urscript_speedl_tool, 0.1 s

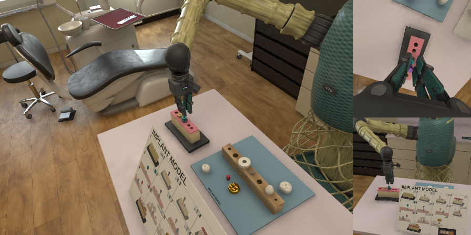R -45 637 761, 0 100 0, -87 1 -50, 13. Base. Camera 794, -8 66 74, 99 12 0

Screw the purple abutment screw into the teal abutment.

speedl(in_tool([0.000, 0.000, 0.000, 0.00, 0.00, 0.00]), a=5)
rq_move(246)
set_base([0.000, 0.000, 0.00])
